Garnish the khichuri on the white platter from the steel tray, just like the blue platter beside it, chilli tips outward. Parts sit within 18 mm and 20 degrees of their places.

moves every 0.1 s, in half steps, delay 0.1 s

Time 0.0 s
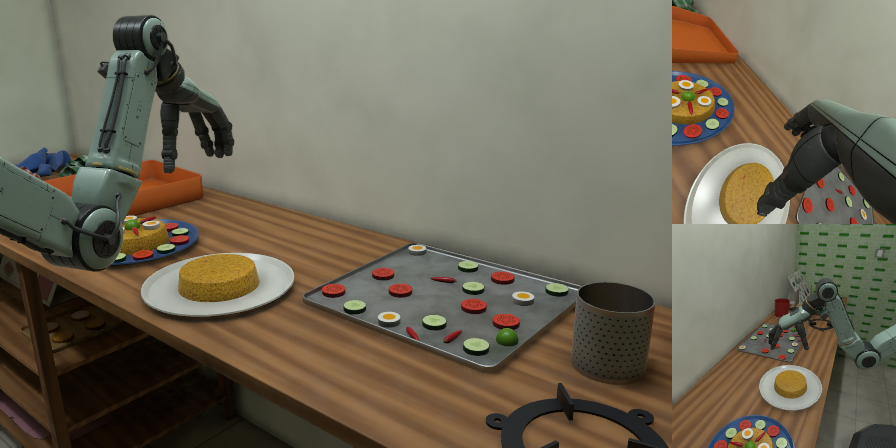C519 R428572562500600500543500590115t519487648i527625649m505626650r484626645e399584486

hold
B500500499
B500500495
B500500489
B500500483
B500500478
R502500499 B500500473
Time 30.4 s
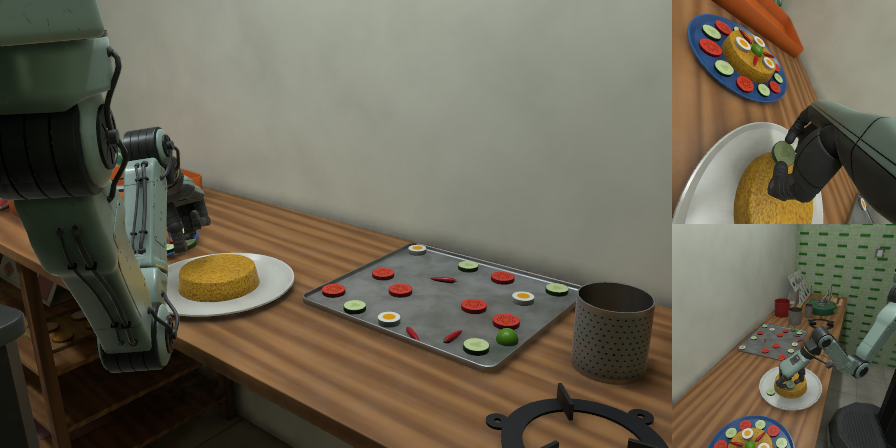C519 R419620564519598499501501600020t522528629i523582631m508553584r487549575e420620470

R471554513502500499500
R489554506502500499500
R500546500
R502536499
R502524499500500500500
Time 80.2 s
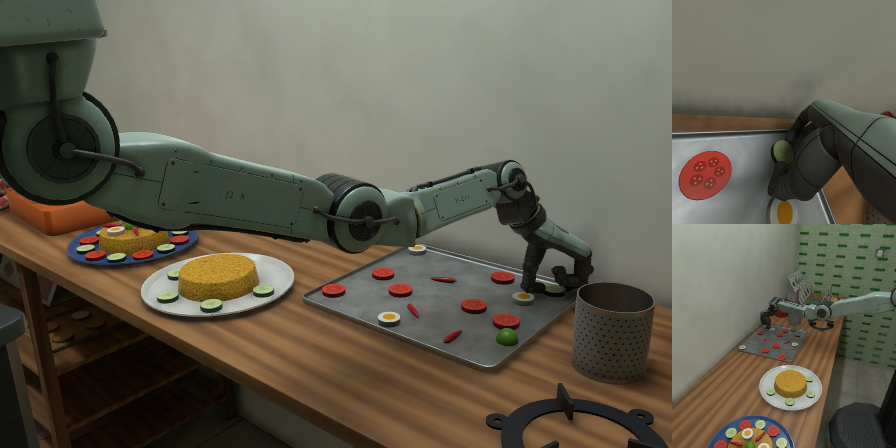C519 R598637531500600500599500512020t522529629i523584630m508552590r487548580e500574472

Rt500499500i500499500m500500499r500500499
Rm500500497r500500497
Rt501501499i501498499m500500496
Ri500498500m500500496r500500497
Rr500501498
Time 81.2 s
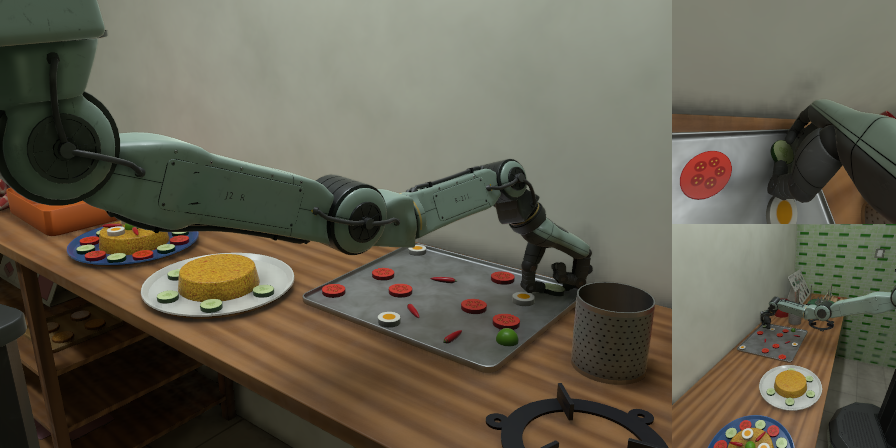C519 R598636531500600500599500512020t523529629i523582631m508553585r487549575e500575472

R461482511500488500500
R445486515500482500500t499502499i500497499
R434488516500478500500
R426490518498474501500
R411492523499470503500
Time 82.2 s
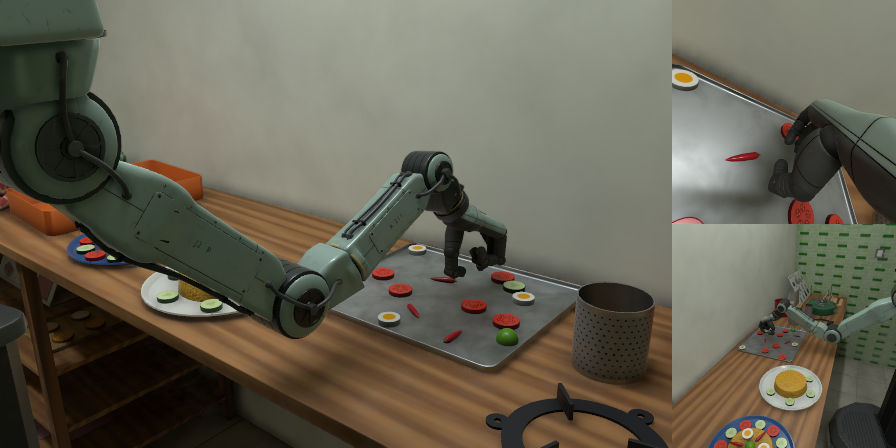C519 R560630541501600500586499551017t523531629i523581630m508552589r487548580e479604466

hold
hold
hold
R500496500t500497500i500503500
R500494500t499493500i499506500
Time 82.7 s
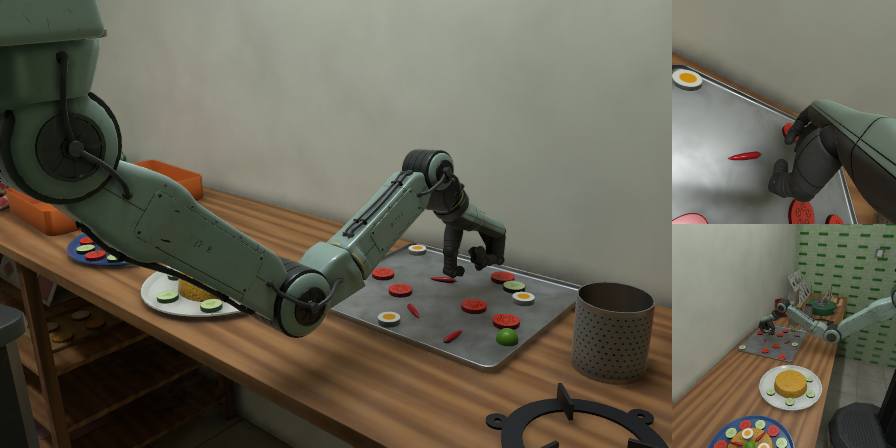C519 R560630541500600500586500551017t523531629i523581630m508553589r487548580e479604467

R500494500i499506500
hold
hold
hold
R506500499500498500500t500499500i500501500
R516498496
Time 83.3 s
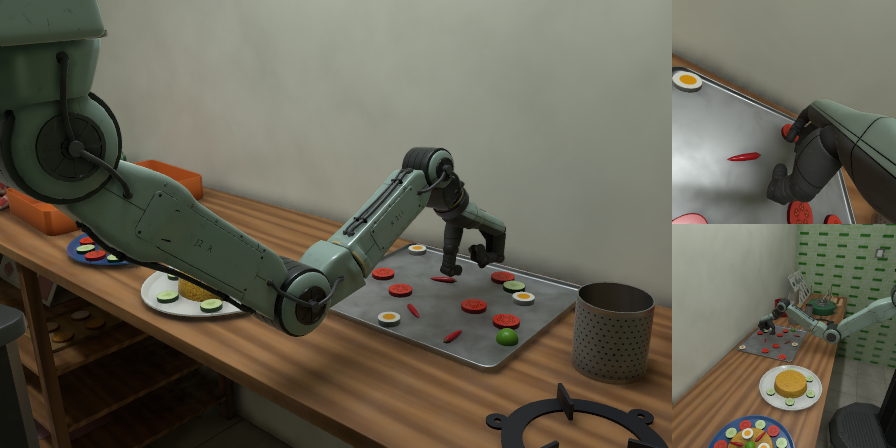C519 R560629541500600500586500551027t522525629i522588630m508553589r487548580e479603467

R531498491500496500500i500501500
R546496490500496500500
R561496487500496500500
R566498484502494499500
R560504485502494499500
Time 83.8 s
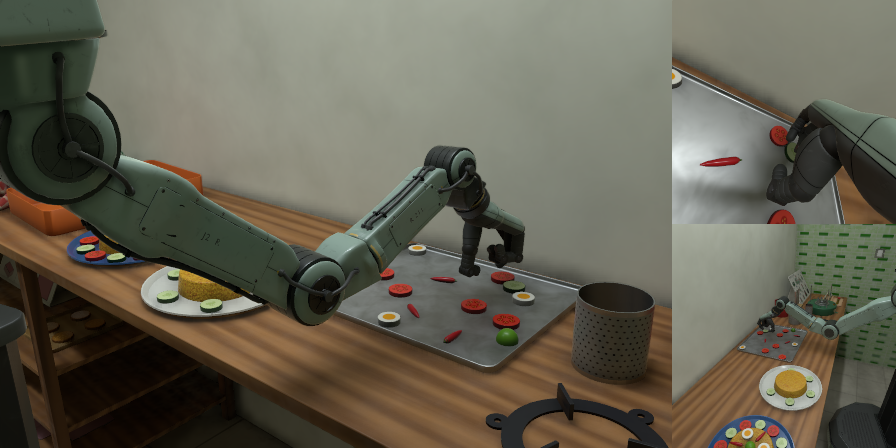C519 R571629539499600499584501554028t522524629i522589630m508553589r487548580e486598466

R548512489501496497500
R529516494501496497500
R508516498
R500510500500498500500
hold
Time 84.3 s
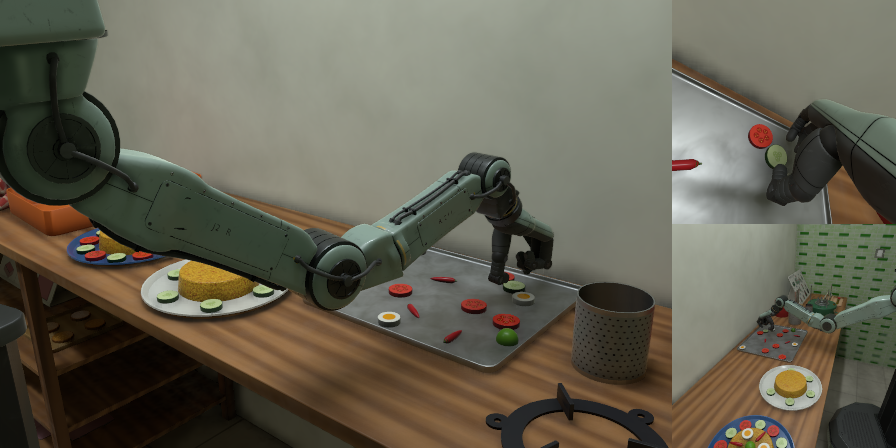C519 R581632537500600500582500558028t522524629i522589630m508553589r487548580e492593465

hold
R500514500500514500500t500502500i500498500
R500526500500526500500t501505500i501495500
R500524500499518498500
R500514500t500504500i500495500
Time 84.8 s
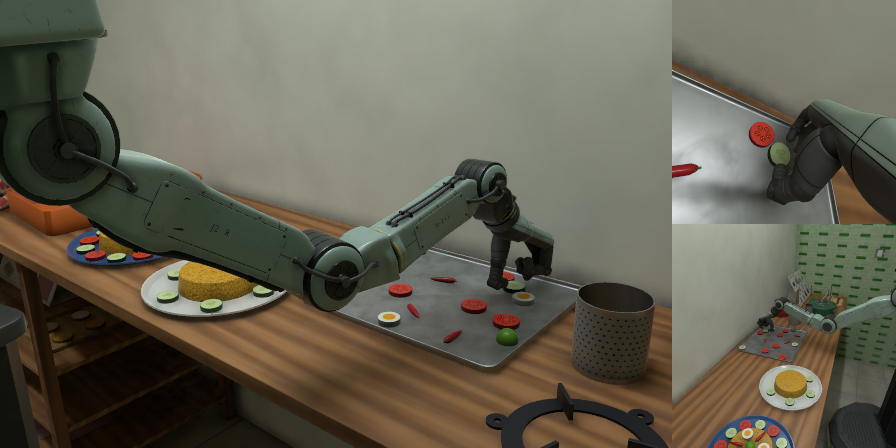C519 R581635537499600500587501550025t522525629i522587630m508553589r487548580e491593466

Rt500503500i500496500
hold
Rt500499499i500499499r500500499
Ri500499499m500500498r500500497
Rt500501499i500498499m500500496
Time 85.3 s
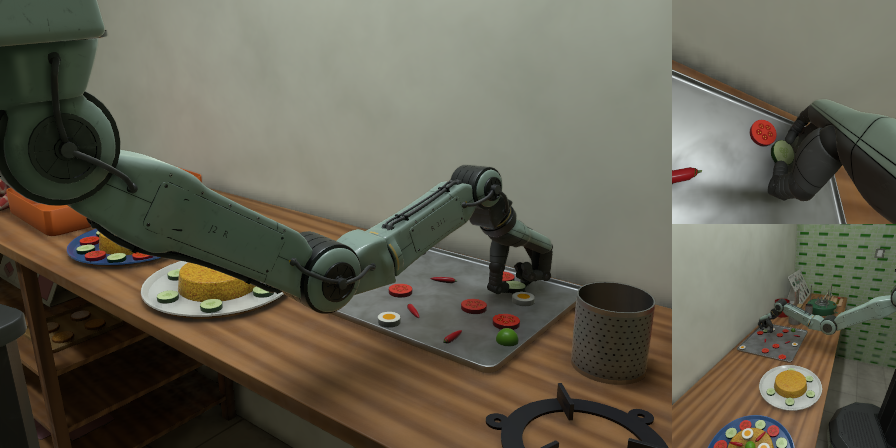C519 R581637537500600500588500548020t522529629i523583631m508553589r487548580e490594466

Ri500498500r500500497
Rm500500497r500501498
R500496500r500501498
R500490500
R500484500
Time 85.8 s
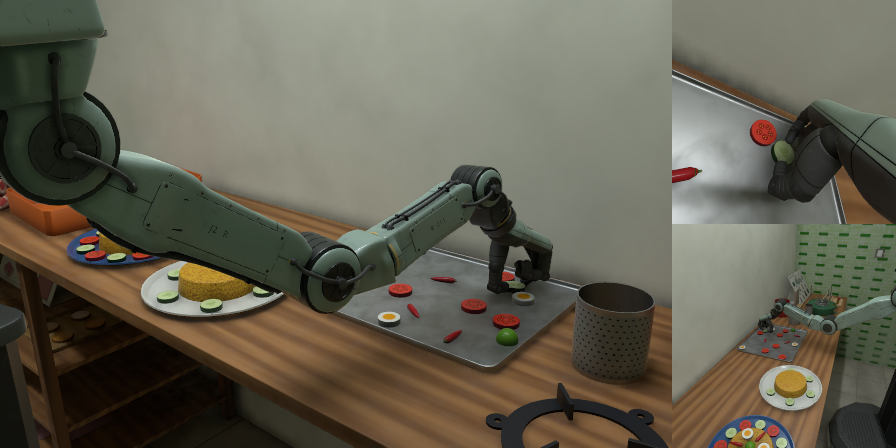C519 R581637537500600500588500548020t522529629i523582630m508553585r487549576e490594466

R500482500
R500488500
hold
hold
R496494502501496502500
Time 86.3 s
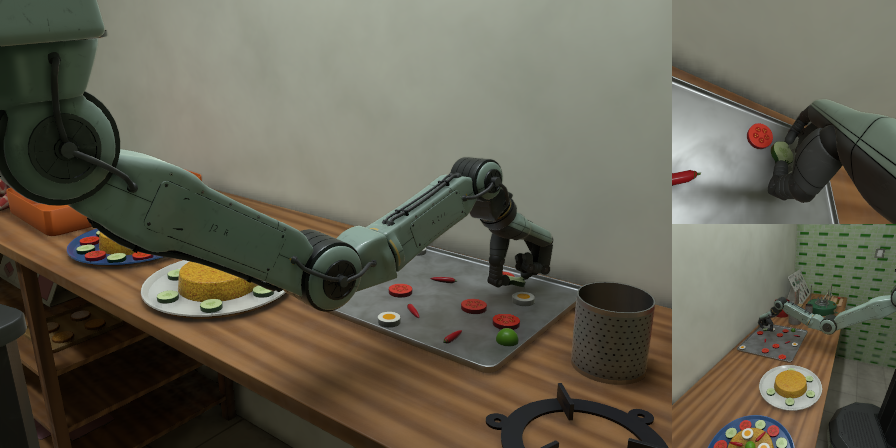C519 R581634537500600500588500548019t522529629i523582630m508553585r487549575e490593466

R488490504500488500500
R472488508500482500500
R452492511500478500500
R433492519500476500500
R417494523501476502500
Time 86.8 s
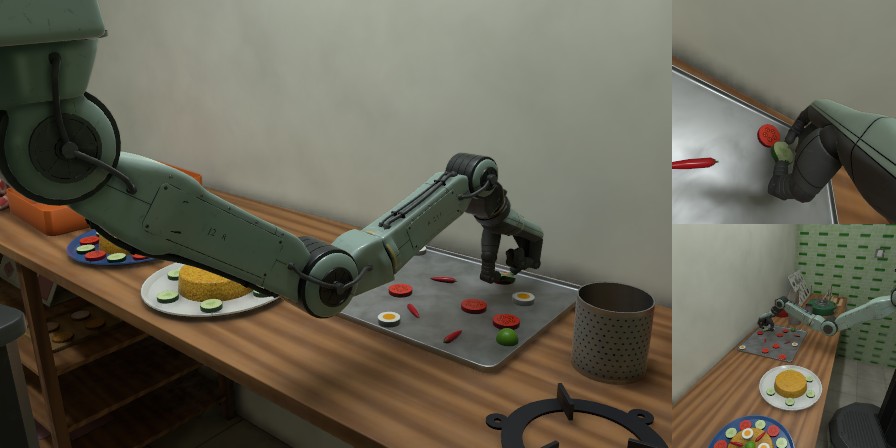C519 R575631538501600500581500559019t522529629i523582630m508553585r487549575e488597465

R406494526501476502500
R399494527500476500500
R396494529498476501500
R395496527499476503500
R397496526499476503500
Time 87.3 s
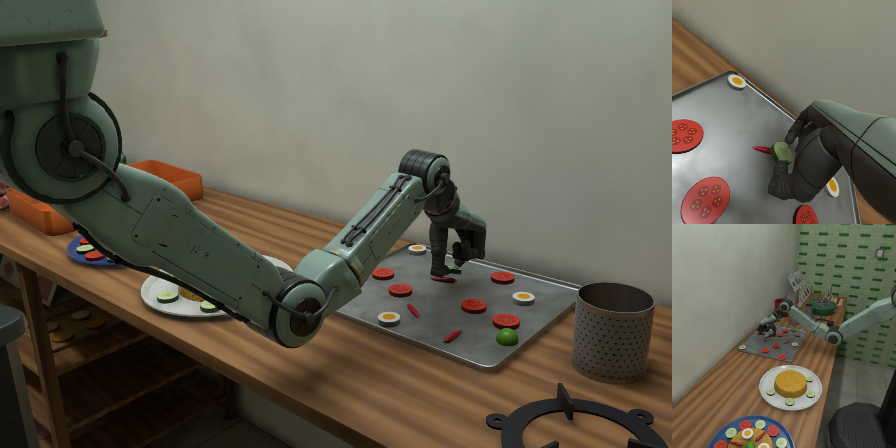C519 R549630545501600500565499576019t522529629i523582630m508553585r487549575e476607464

R397498526499474503500
R397498528499474503500
R396498529501476502500
R396498529501476502500
R397498528499476503500
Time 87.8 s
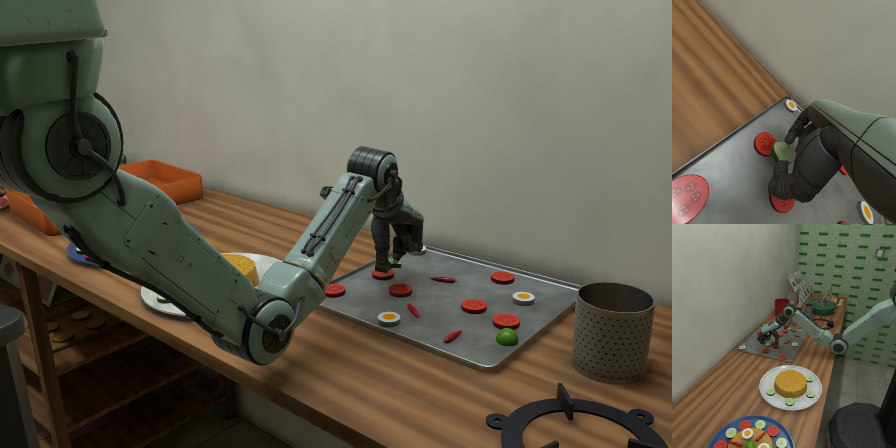C519 R521629552501600500546499589019t522529629i523582630m508553585r487549575e464614464

R397498528499476503500
R397498528498476501500
R397502526498476501500
R398502525501476502500
R401502526501476502500
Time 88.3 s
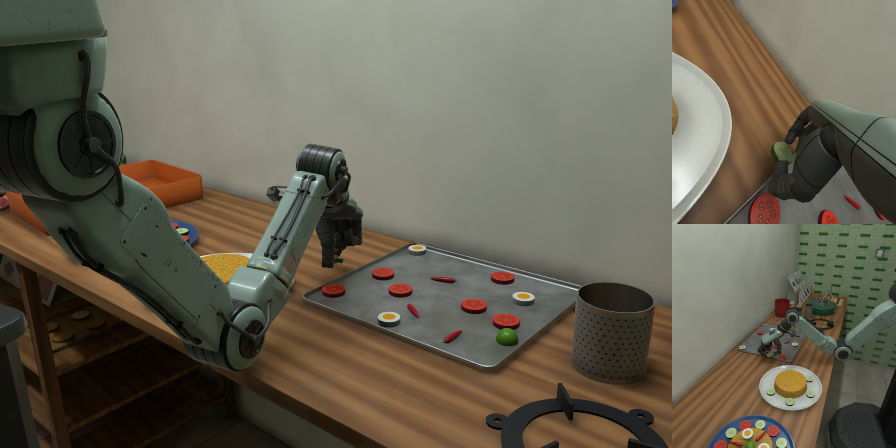C519 R492629560501600500525500597019t522529629i523582630m508553585r487549575e454617466

R406506526499476503500
R415508523499476503500
R427510520501476502500
R438512516501480502500
R450516512500486500500
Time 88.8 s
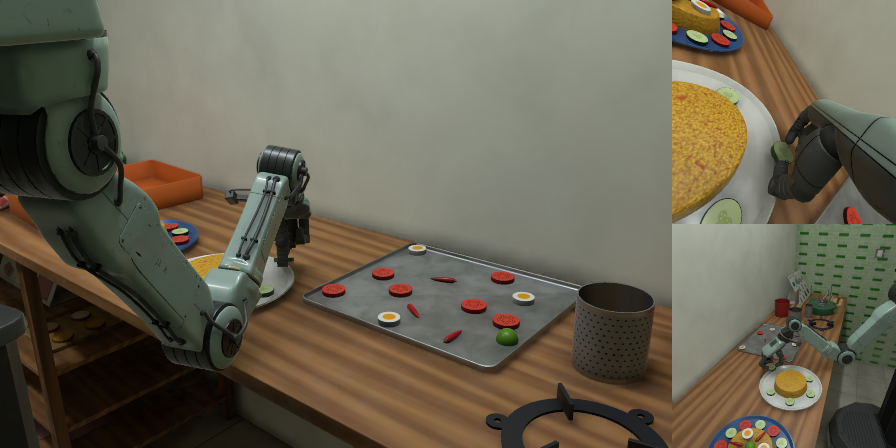C519 R468630567500600500502500600019t522529629i523582630m508553585r487549575e446618468

R466520508500492500500
R482524505
R492520502
R500514500
R502506499
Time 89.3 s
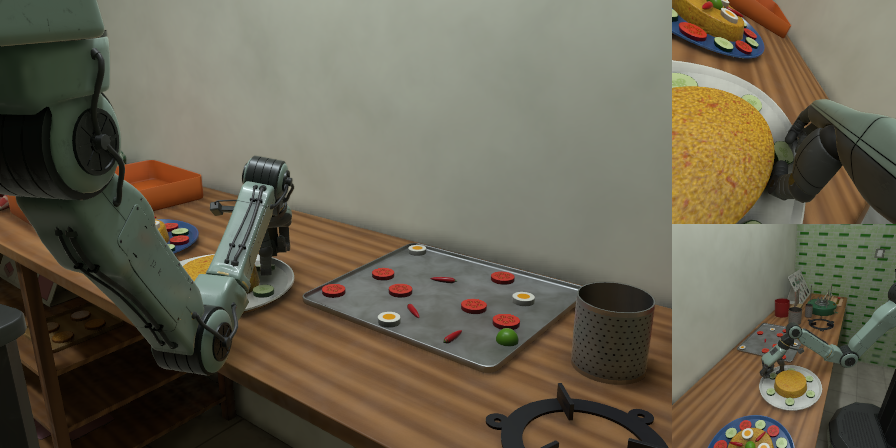C519 R459636569500600500495500600019t522529629i523582630m508553585r487549575e442620467

hold
hold
hold
R500500500i500499500
Ri500499500
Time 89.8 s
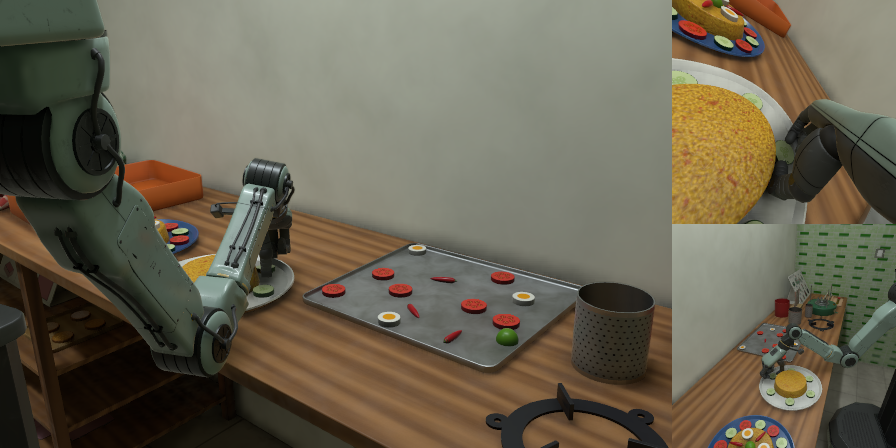C519 R460636569500600500495500600019t522529629i523582630m508553585r487549575e442620467

R500498500t500499500i500501500
hold
Rt500498500i500502500
Rt500498500
Rt499495500i499506500m500500502r500500502
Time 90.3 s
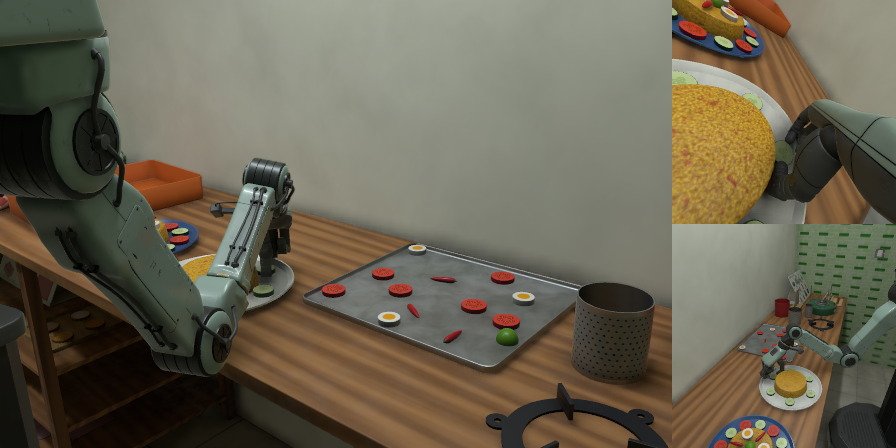C519 R460636569500600500495500600021t522528629i523583631m508553585r487549575e442620467

Rt500496500m500500503r500499503
Rm500500504r500499504
hold
R500492500m500500502
R500482500
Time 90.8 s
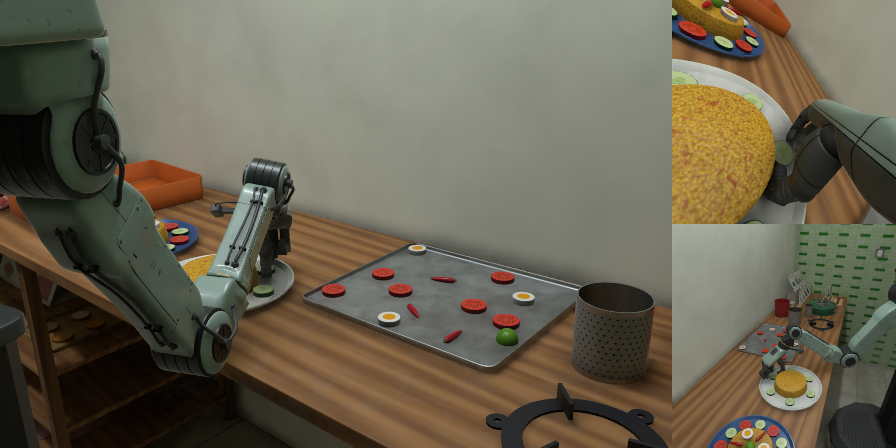C519 R460636569500600500495500600029t522523629i522589631m508553588r487548579e442620467

R500468500
R500458500
R500460500
R500474500
R500488500
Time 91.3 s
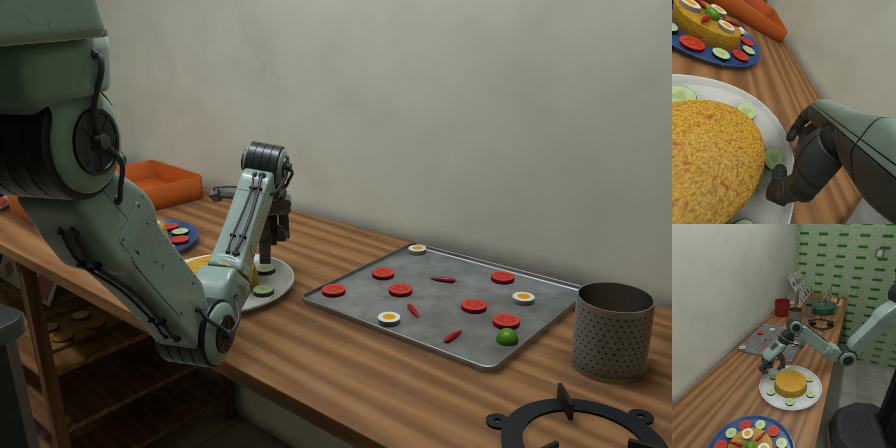C519 R460628569500600500495500600029t522523629i522589631m508553589r487548579e443617470

hold
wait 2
Rt500498504i499504506
Rt500489515i497515516
Rt502476519i498527517
Rt500469514i499529510
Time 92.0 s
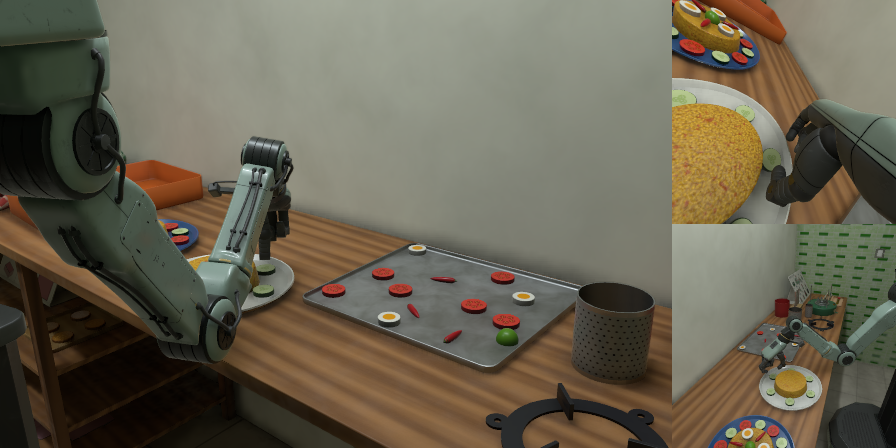C519 R460626569500600500495500600035t522520634i520595638m508553589r487548579e444617471

Rt500476505
Rt497488500
Rt497495499i501502500
hold
hold
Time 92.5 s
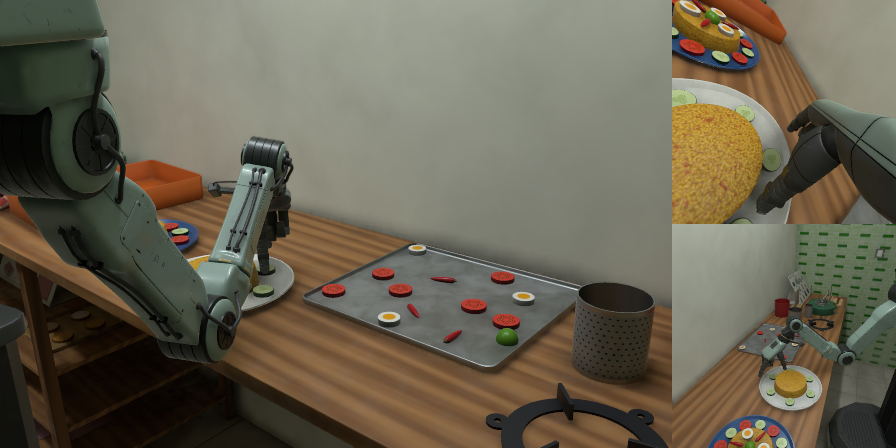C519 R460626569500600500495500600082t520488648i520625648m508553589r487548579e444617471

R504498495500508500500t499505501i499494502
R510498493500518500500t500509501i500490501
R519498485500528500500t500512501i500489501
R528498476500534500500t500511500i500490500
R539498466500536500500t500511500i500491500
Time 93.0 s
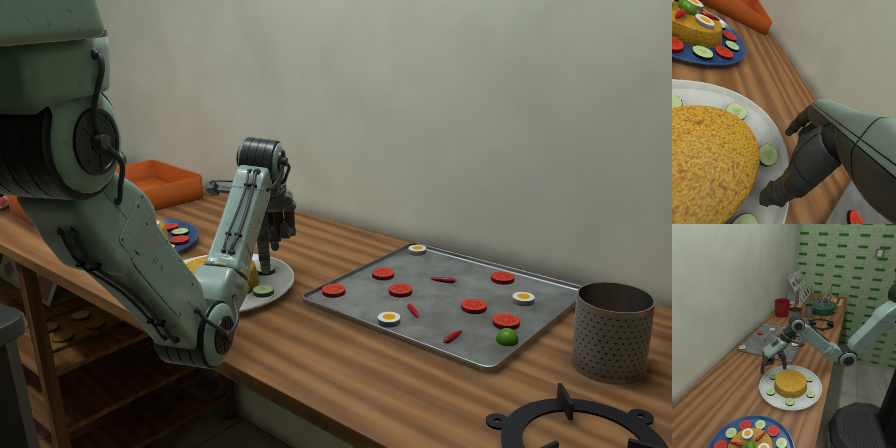C519 R463626566500600500511500599066t520498649i520614650m508553589r487548579e443618470

R550496461500536500500t500511500i500490500
R559496454500536500500t500511500i500489500
R566496448499536498500t500511500i500489500
R568496445499536498500t500499500i500499500
R566498445497536499500t500503500i500495500m500500499r500500499
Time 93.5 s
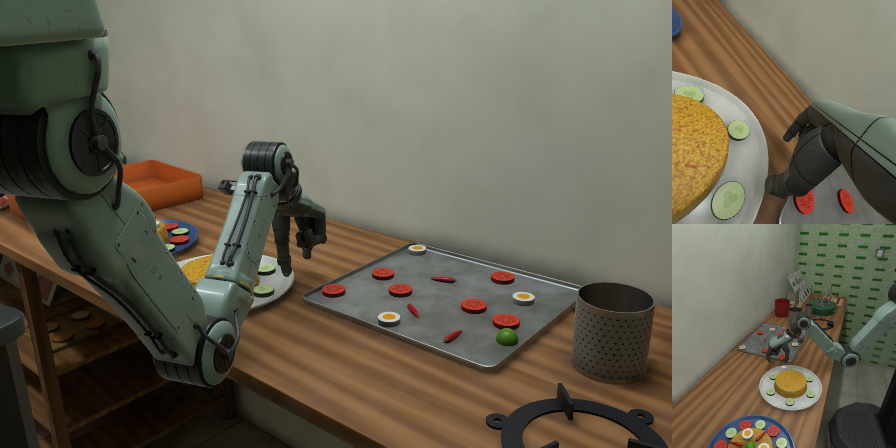C519 R478625554500600501544499590042t520514649i520598650m508553589r487548579e444622463

R562500450497536499500t500499500i500499500m500500501r500500501
R556502455499536498500t500504500i500495500
R543508466499536498500t500504500m500500501r500500501
R532514475500534500500t500505500
R516514487500528500500t500502500i500497500m500500499
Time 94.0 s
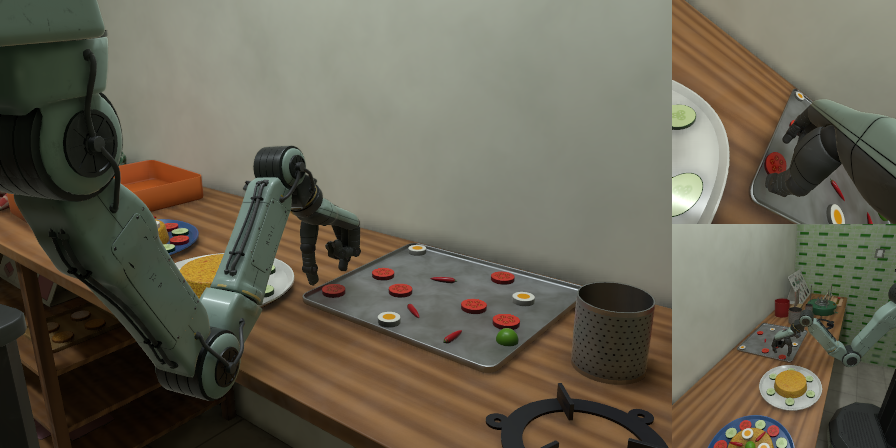C519 R493626542500600501572500569038t520516649i520594650m508552590r487548580e446624458

R505512497497522499500t500507499i501492499m500500497r500500497
R500508500497512499500t499500500i500499500m500500499r500500499
Rt499500500i500502500m500500501r500500501
Rt500498500r500500502
Rr500500501
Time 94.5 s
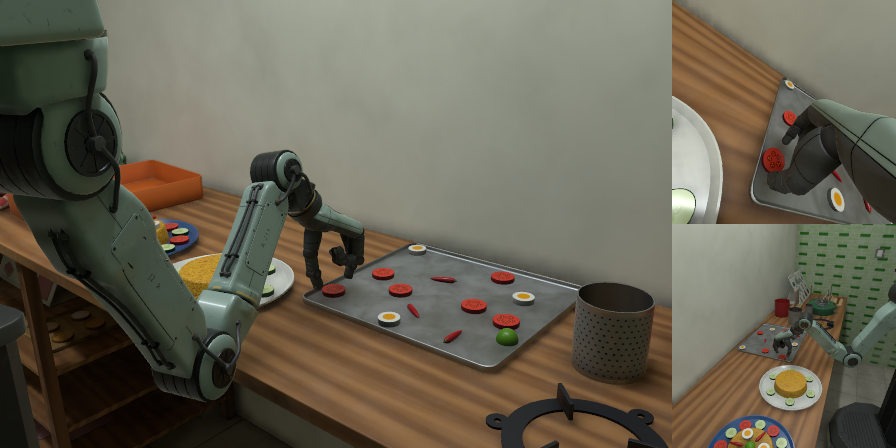C519 R495628541500600500581500559034t519519649i520592650m508552589r487548579e445624458

R498502501t500502500i499498500
R498516501t500505500i499495500
R500526500t500505500
R502522499t500505500i500495500
R502514499t500504500i500495500
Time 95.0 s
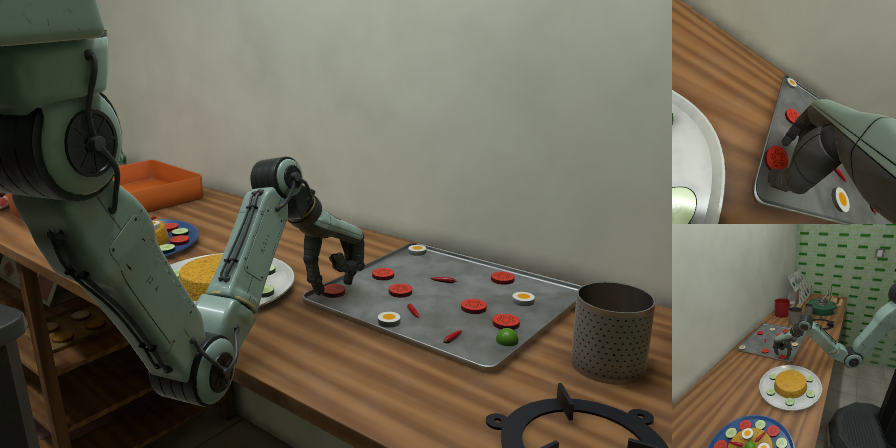C519 R494631541500600500581500559030t519522649i519590650m508552590r487548580e444625457

R500506500i501495500
Rt500504500i501495500
Rt500499500i500499500
Rt500503499i500496499m500500498r500500498
Rm500500496r500500496
Rt500505499i500495499
